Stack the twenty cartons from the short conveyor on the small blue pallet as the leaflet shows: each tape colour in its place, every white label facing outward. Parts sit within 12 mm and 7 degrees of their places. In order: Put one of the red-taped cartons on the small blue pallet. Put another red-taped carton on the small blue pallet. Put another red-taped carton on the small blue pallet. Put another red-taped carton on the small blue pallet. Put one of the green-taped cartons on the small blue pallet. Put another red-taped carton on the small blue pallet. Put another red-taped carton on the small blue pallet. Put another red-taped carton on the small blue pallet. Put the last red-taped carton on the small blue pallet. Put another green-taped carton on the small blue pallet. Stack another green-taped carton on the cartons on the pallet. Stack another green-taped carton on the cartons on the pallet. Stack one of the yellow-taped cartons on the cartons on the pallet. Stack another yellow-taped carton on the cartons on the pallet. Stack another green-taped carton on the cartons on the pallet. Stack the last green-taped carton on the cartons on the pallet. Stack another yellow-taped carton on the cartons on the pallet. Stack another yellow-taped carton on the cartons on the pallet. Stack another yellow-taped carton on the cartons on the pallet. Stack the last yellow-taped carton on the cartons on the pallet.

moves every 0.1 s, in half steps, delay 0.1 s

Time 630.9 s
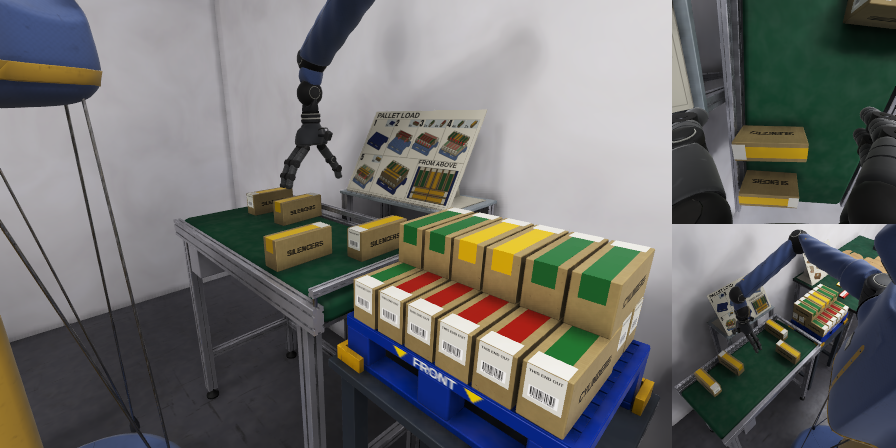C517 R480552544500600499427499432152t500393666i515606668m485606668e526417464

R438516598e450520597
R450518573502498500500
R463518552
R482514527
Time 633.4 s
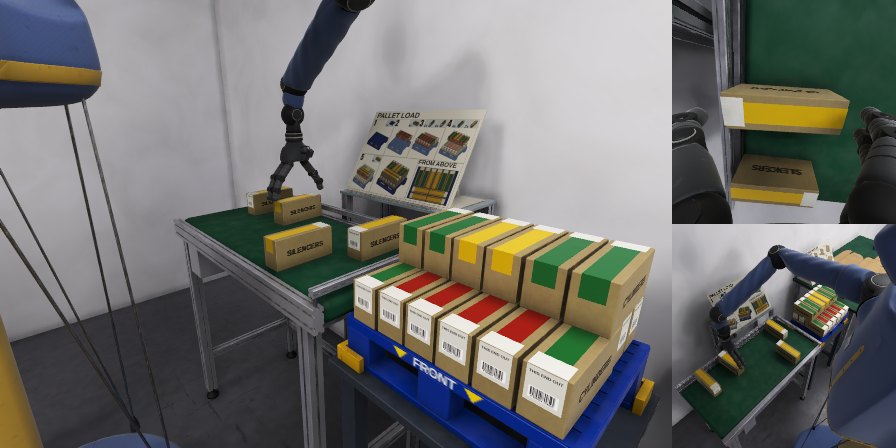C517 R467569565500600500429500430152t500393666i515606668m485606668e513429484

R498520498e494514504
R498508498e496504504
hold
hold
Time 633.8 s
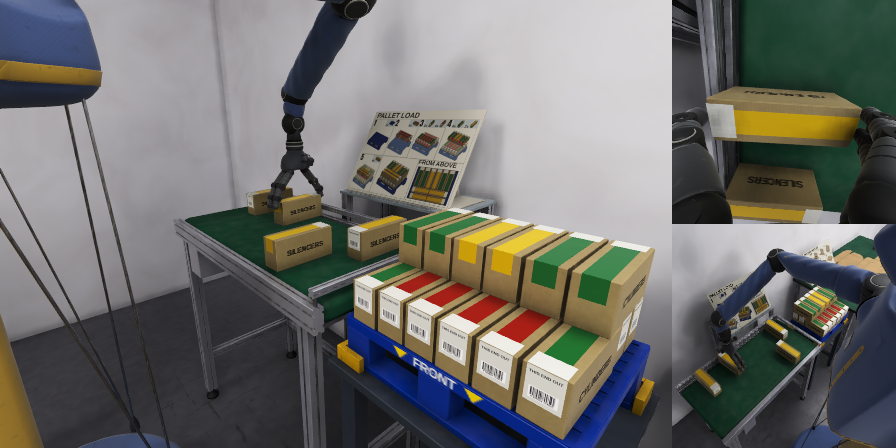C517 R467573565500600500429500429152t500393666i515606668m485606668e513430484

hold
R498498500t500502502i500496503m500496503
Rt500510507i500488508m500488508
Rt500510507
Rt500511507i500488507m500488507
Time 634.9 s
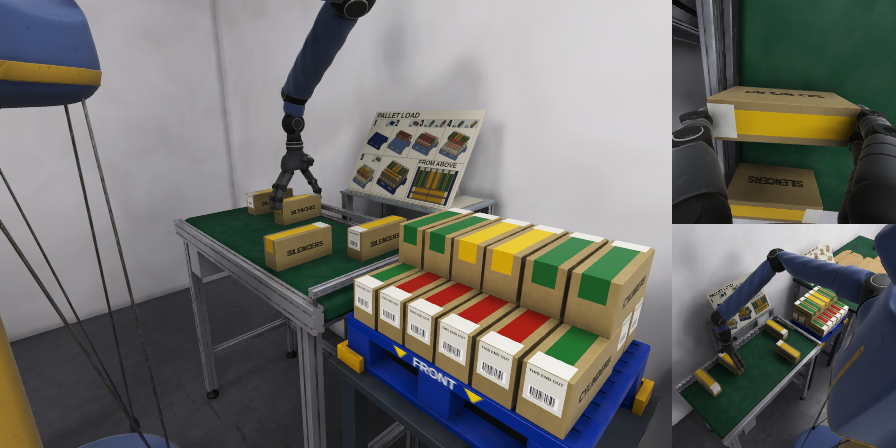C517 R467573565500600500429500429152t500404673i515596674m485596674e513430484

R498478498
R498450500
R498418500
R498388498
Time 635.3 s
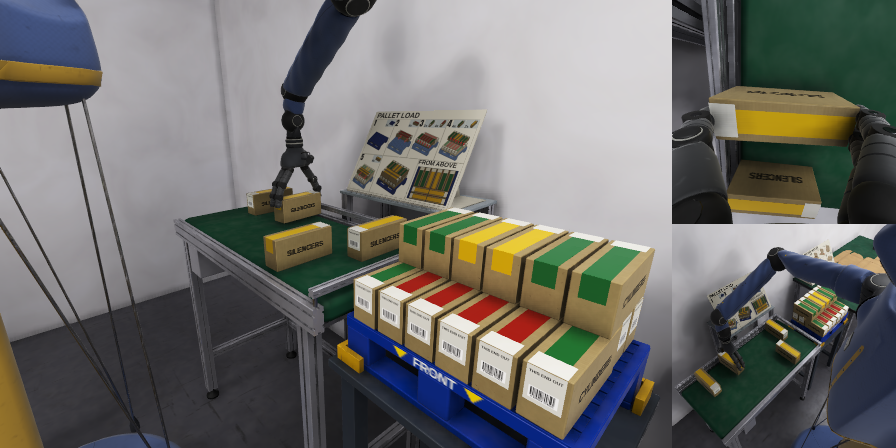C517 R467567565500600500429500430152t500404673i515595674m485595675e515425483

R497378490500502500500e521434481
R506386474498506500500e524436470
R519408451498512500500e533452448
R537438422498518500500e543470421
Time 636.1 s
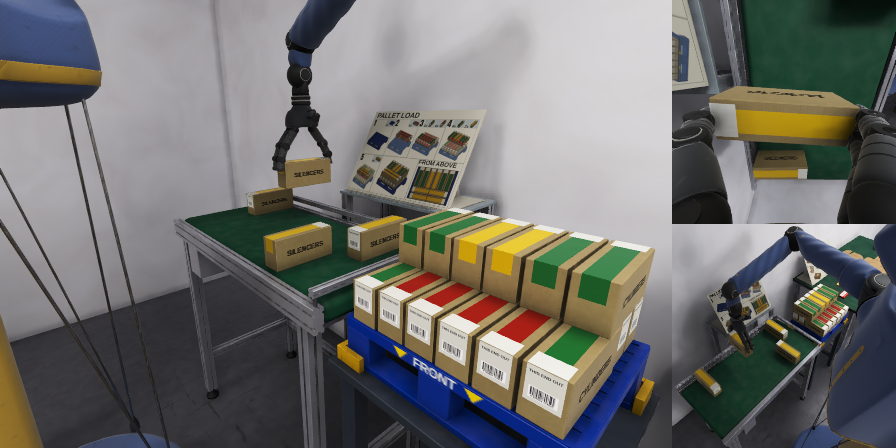C517 R479537540500600501416501445152t500404673i515595675m485595675e532410451

R555484375498528500500
R555486375498528500500
R555486376498528500500e520496359
R557486374498528500500e511492357
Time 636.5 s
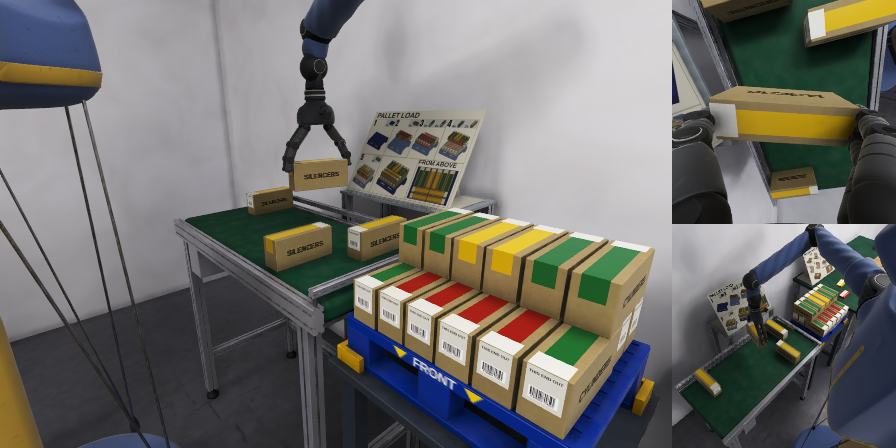C517 R492534514500600501407501464152t500404673i515595675m485595675e538409420

R555484378498528500500e505494351
R557486378500528500500e495500348
R557486376500528500500e487498347
R555484376498528500500
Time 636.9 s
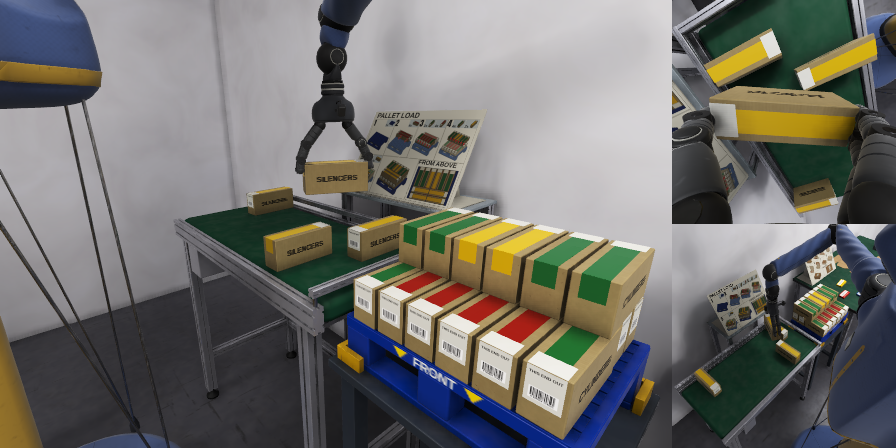C517 R505532488500600501401500483152t500404673i515595675m485595675e537408388

R555484375498530500500
R555486376498528500500
R555486376498528500500
R555488378500528500500
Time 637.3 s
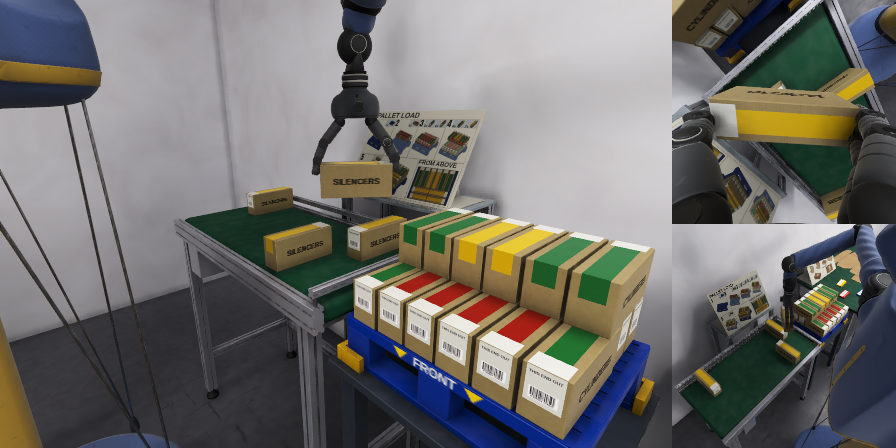C517 R517530462500600500400500504152t500404673i515595675m485595675e530409357

R557488378500528498500
R557490376498528498500e437508382
R557490376498528500500
R555492378500528500500
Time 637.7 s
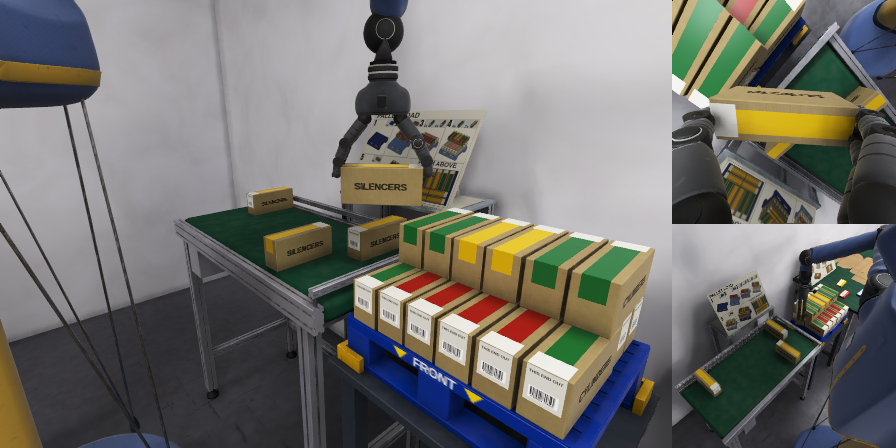C517 R530528436500600500403500525152t500404673i515595675m485595675e516410331

R555492376500528498500t500527509i500475508m500476508e432502408
R557492374498530498500e433504416
R557492374498528500500e435508426
R557492376500528500500e440500435
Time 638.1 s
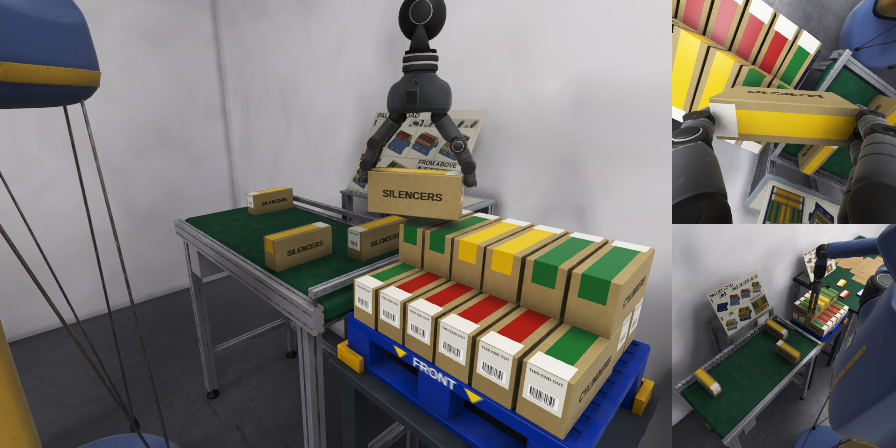C517 R543527410500600500411499545152t500404673i515595675m485595675e502411312

R555492376498528498500e442500441
R557490376498528498500e451500453
R555490378498528498500e456500461
R555492380498528498500e460498466
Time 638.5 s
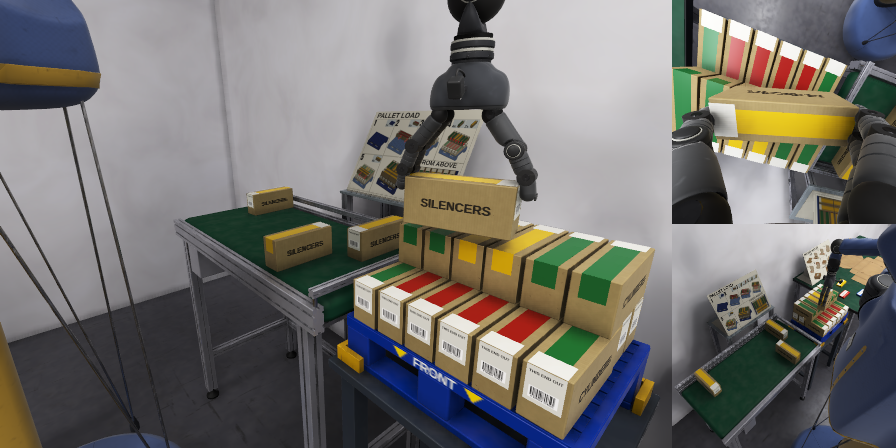C517 R556526384499600501422499562152t500403673i515594675m485595675e490411301

R551496389498526498500
R543502409498522498500
R532506434500516498500
R516510465498508498500e515442511
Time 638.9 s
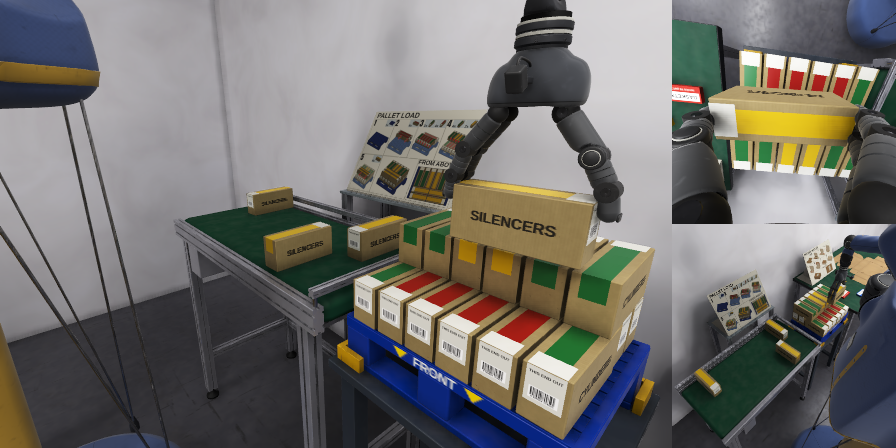C517 R566526362500600501434499575152t500403673i515594675m485595675e485409296

R505508488498504498500e523438519
R500504500e521456517
hold
hold
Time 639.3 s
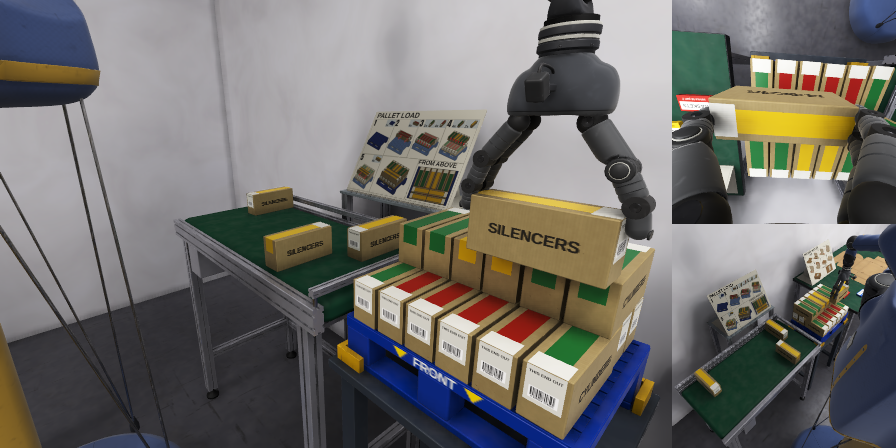C517 R568528358500600500436500577152t500403673i515594675m485595675e487401298

hold
hold
hold
hold
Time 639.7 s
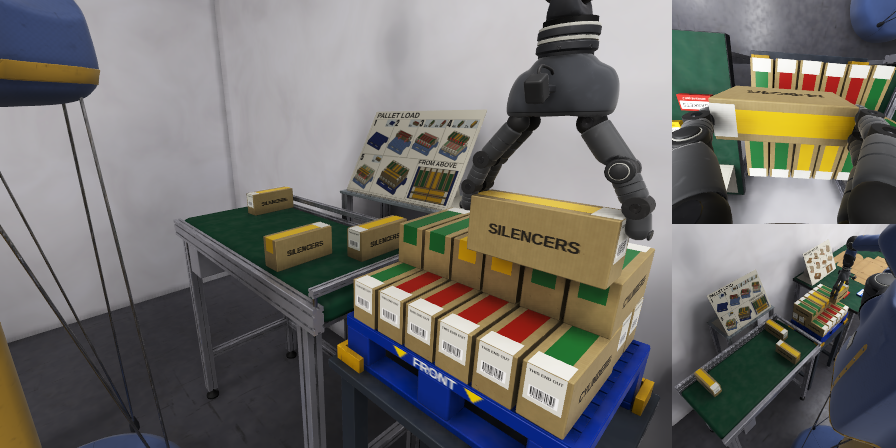C517 R568528358500600500436500577152t500403673i515594675m485595675e487401298

R496496506
hold
hold
hold
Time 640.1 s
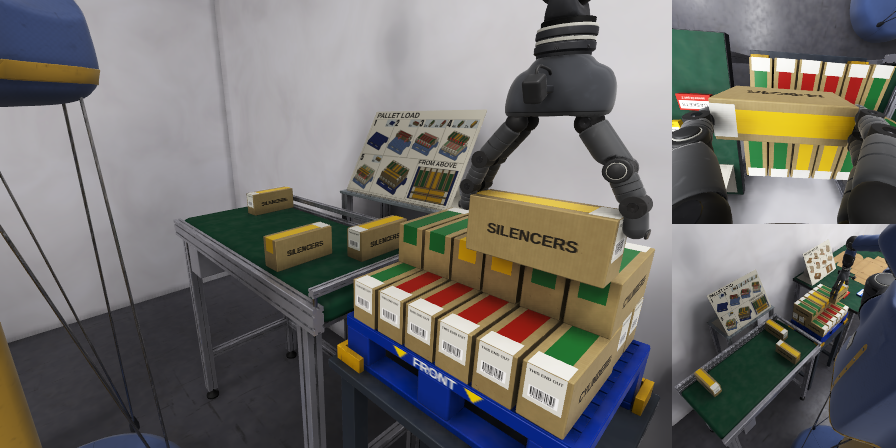C517 R568528359500600500436500577152t500403673i515594675m485595675e487401298

R498504502500498500500
R498514500500496500500
R500534500500494500500
R502552500e523516519
R500566502500496500500e527522522
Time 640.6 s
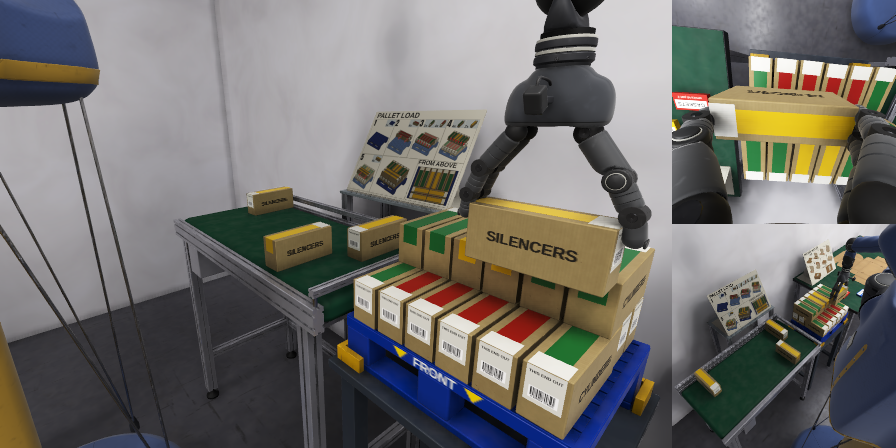C517 R568534359500600500433500575152t500403673i515594675m485595675e490402300

R500568504e527528522
R502558506e528524524
R502544506
R502528506
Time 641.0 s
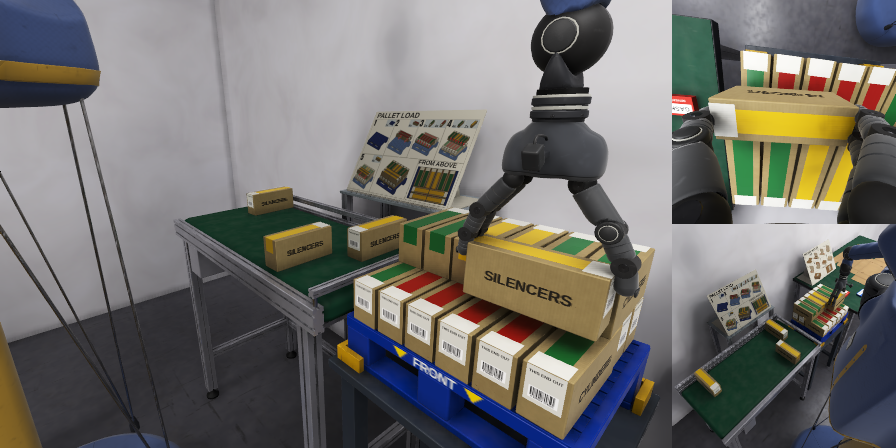C517 R569549360499600500432500574152t500403673i515594675m485595675e494406304

R500518504
R500510502
R498504500
hold
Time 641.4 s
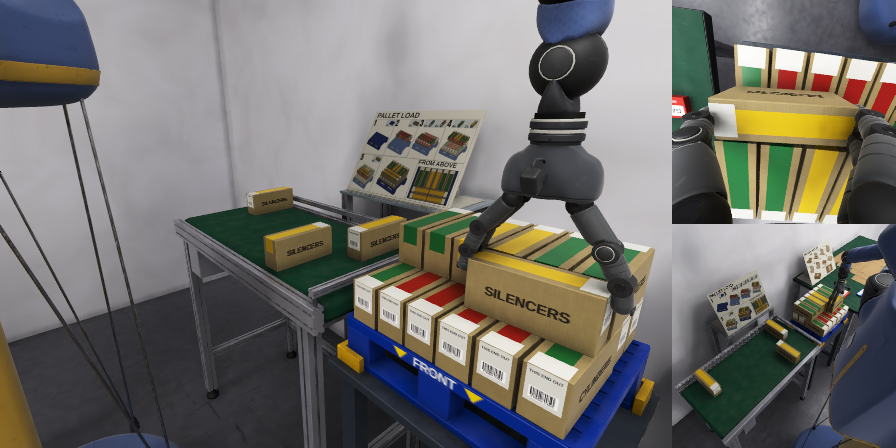C517 R570552360500600500433500574152t500403673i515594675m485595675e496407305

R498502500
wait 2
R498500500t500514506i500488505m500488505
R498498500t500499500i500500501m500500501
Rt500499499i500501499m500501499
R498496500t500498498i500502498m500502498
Rt500498498i500502498m500502498
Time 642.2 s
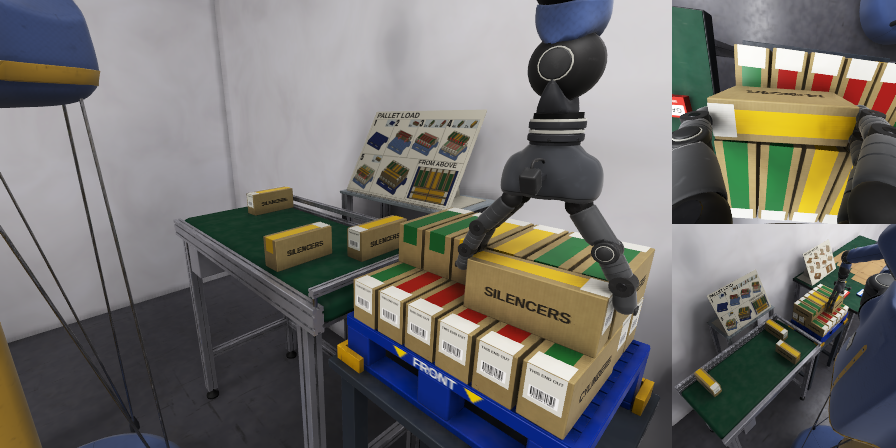C517 R570553360500600500433500574152t500400671i515598674m485598674e496407305

R498492500t500492494i500508494m500508494
R498486500t500491494i500511492m500510493
R496478500t500493496i500508494m500508495
R496464502t500498499i500502499m500503499
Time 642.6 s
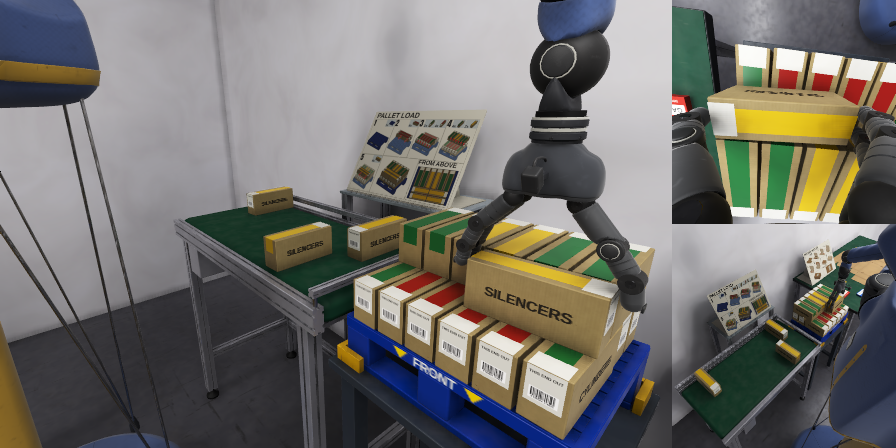C517 R570551360500600500433500574152t500392666i515605668m485605668e495406305

R494450506t500501501e494496492
R485444515500494500500i500499502e490494493
R474444530500488500500e494490496
R457454553500480500500e500488500
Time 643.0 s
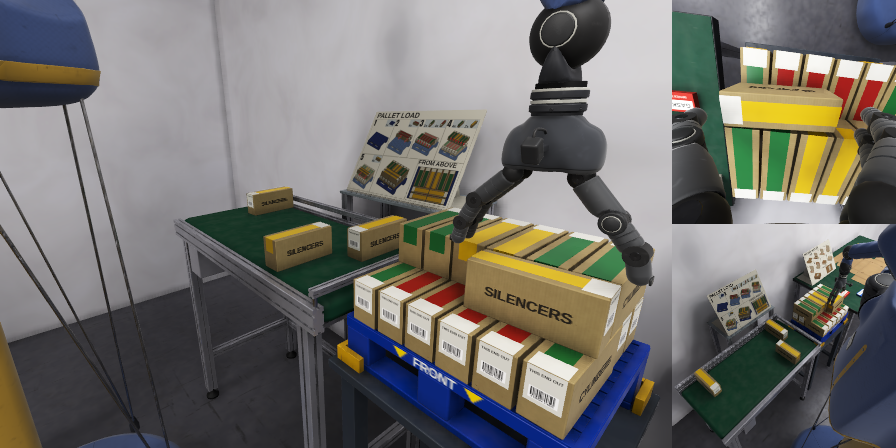C517 R568541362501600500430500572152t500392666i515606668m485607668e491403301

R442468570500474502500e509496510
R429484590500466502500e519496517
R418496601500460500500e523502521
R412500607500458500500e534502532
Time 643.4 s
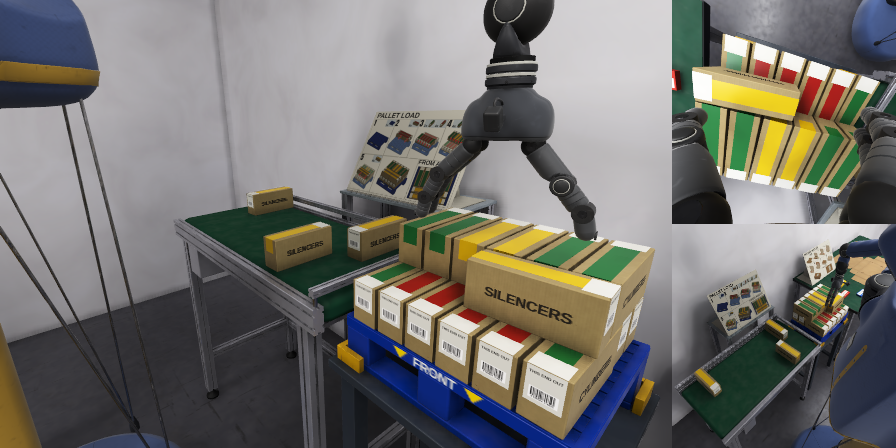C517 R555536378501600500417500556152t500392666i515606668m485606668e493402303

R410502608500458502500e540504538
R410502610500458502500e547506545
R410502608500458502500e547510547
R412500607500458502500e554508559
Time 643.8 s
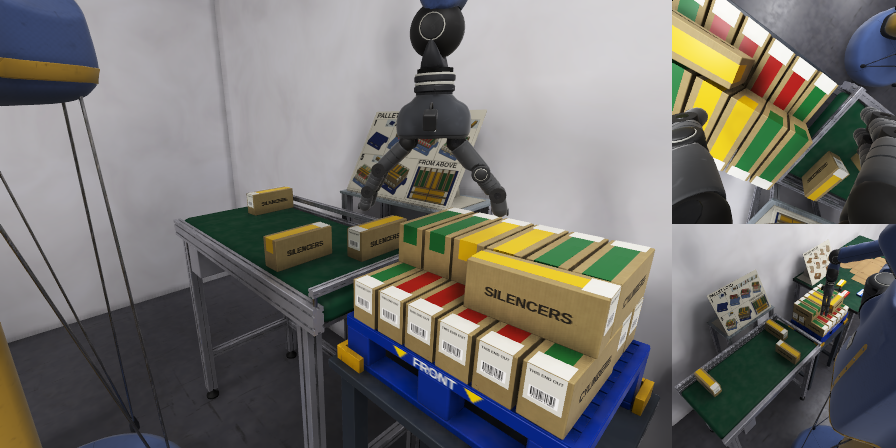C517 R536537400501600500404501528152t500392666i515606668m485606668e501403311

R412500607500458502500e558510567
R410502608500458502500e563516576
R412502605502458502500e563512582
R410508606500458502500e568514600
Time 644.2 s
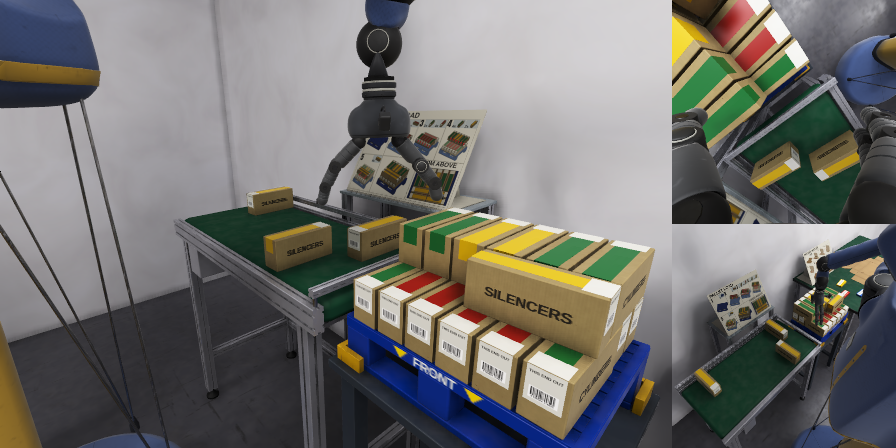C517 R518538422501600500400501497152t500392666i515606668m485606668e515405328

R412514603500458500500e567520610
R414522603500460500500
R414532601500460502500
R416538599502460502500
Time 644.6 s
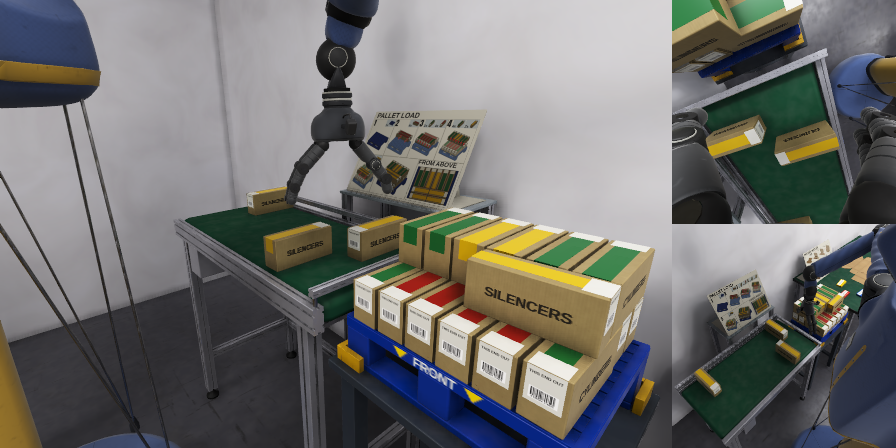C517 R500542444501600499405500467152t500392666i515606668m485606668e529410356

R421542593502462500500
R427542583500466500500
R434542574500470502500e523530623
R447538557502478502500e512522595
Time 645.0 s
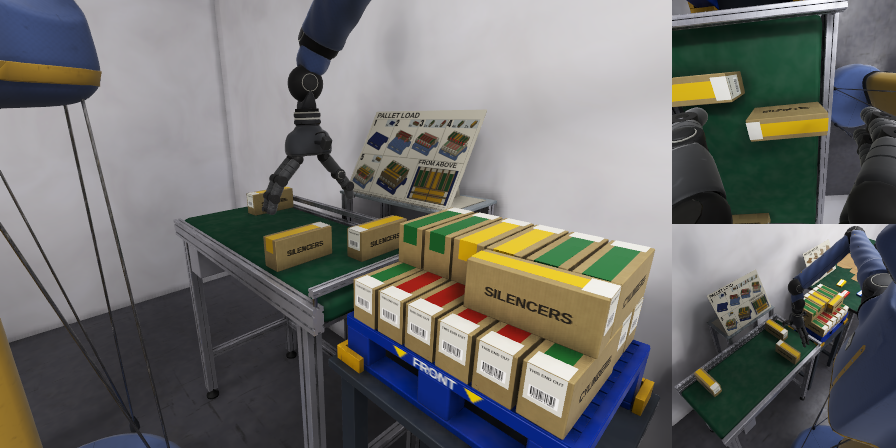C517 R484552463500600499418500443152t500392666i515606668m485606668e537418386

R462530540502484500500
R479520521502490500500
R489512509
R496504500
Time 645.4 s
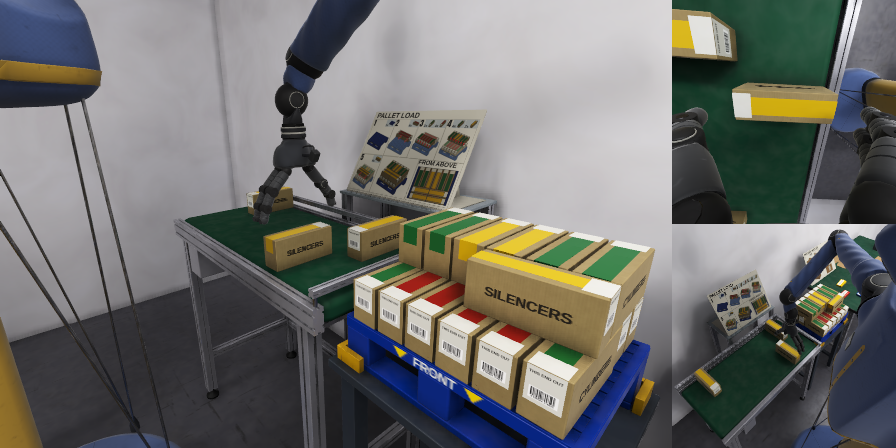C517 R478558471500600500424500435152t500392666i515606668m485606668e538421397

hold
hold
hold
hold
hold
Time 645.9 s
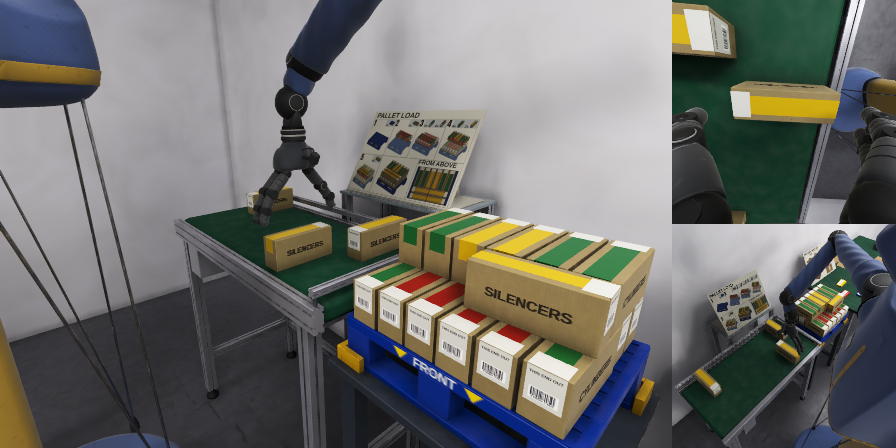C517 R477559471500600500424500435152t500392666i515606668m485606668e538421397

R496498496
R496498494
hold
hold
hold
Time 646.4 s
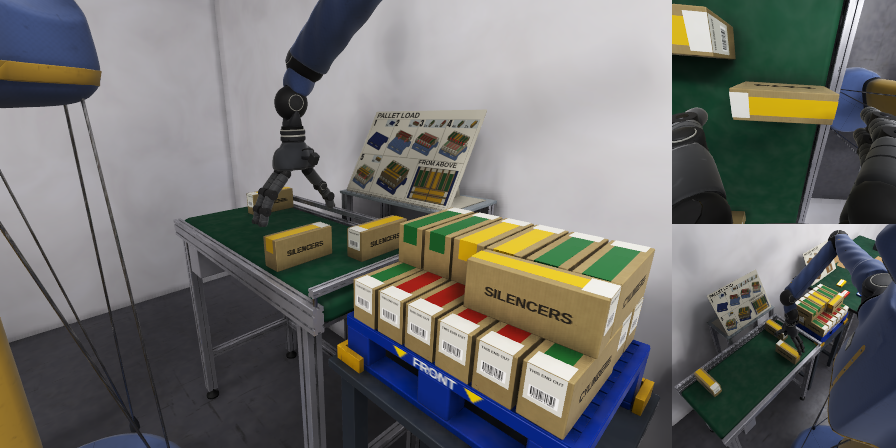C517 R477559470500600500424500435152t500392666i515606668m485606668e537421397

R498504500
R498516500
R500530498500498500500
R500542498
R498546498
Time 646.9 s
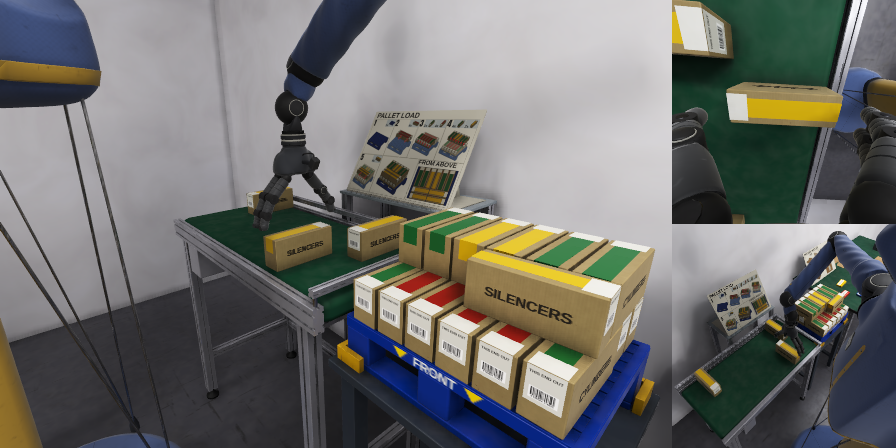C517 R478564470500600500425500434152t500392666i515606668m485606668e537423398

R496542498
R498532498
R498520498
R498508498
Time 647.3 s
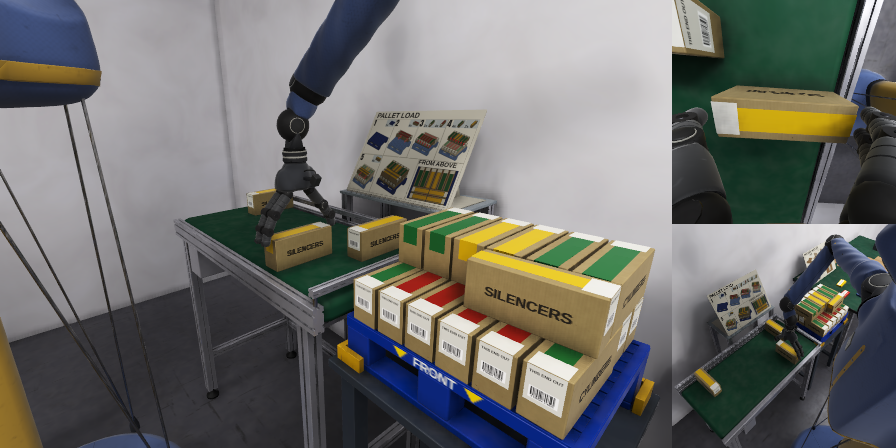C517 R478572470500600500425500434152t500392666i515606668m485606668e537427401

hold
hold
hold
R498498500t500508506i500491506m500490507
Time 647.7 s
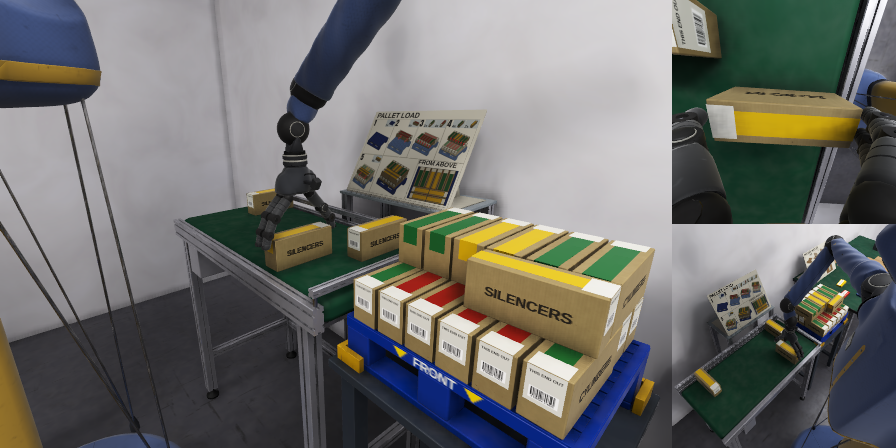C517 R478573470500600500425500434152t500392666i515606668m485606668e537427401

R498500500t500512508i500487508m500486508
Rt500512508i500487508m500486508
Rt500509505i500501499m500499500
Rt500511504i500492503m500490504
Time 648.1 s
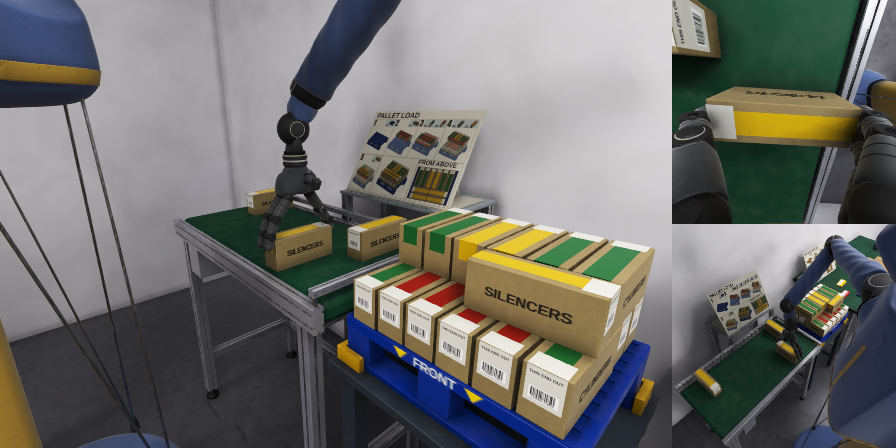C517 R478573470500600500425500434152t500400672i515601672m485601672e537427401

R498500500t500523508i500482506m500481507
Rt500532510i500472510m500470510
Rm500471510
Ri500475509
R498492500
R498484500
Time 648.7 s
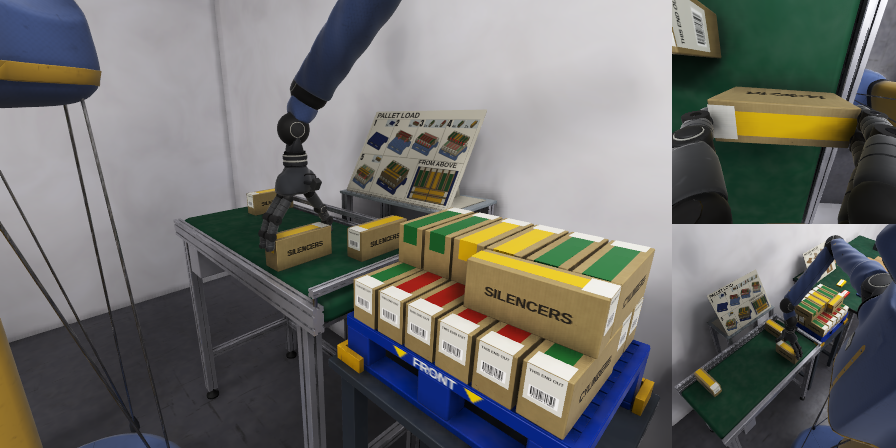C517 R478573470500600500425500434152t500404673i515596674m485596674e537427401

R496464500e501482490
R496442498e501472484
R496414498
R500398494
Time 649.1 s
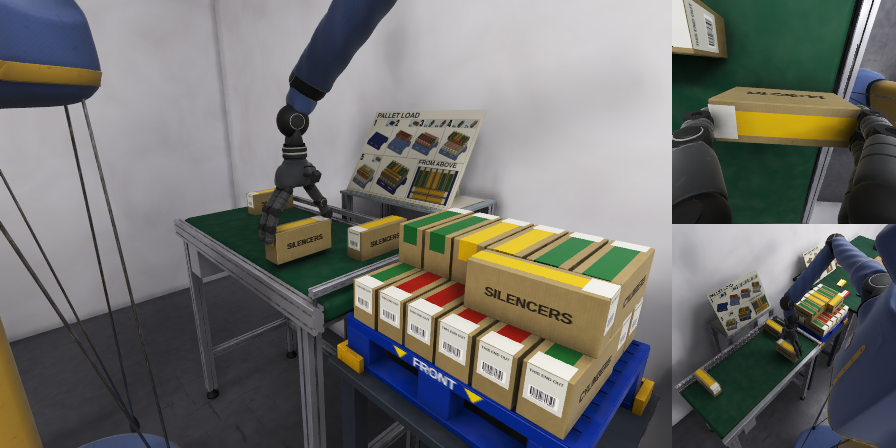C517 R478565470500600500425500434152t500404673i515596674m485596674e537422397

R507390484498506500500
R516396469498512500500
R531410448498520498500
R542428429498526498500
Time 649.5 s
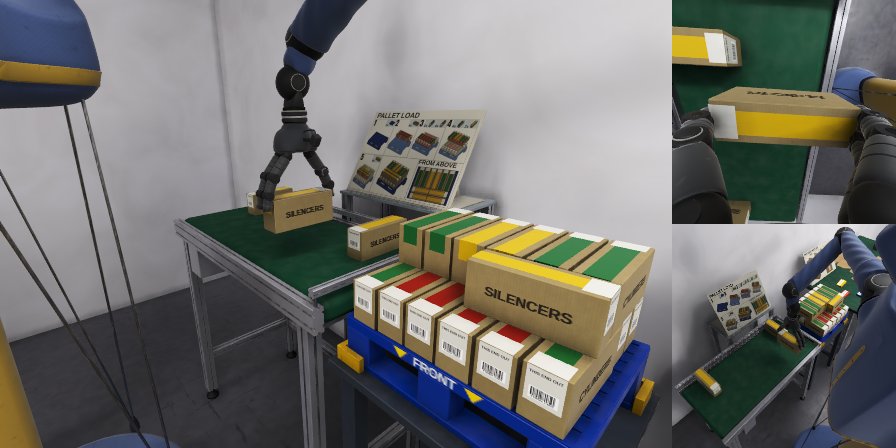C517 R481543466500600501421500439152t500404673i515596674m485596674e536414380

R551446415500532500500
R558460404500536500500
R562468396498538500500
R562472398498538500500e431484352
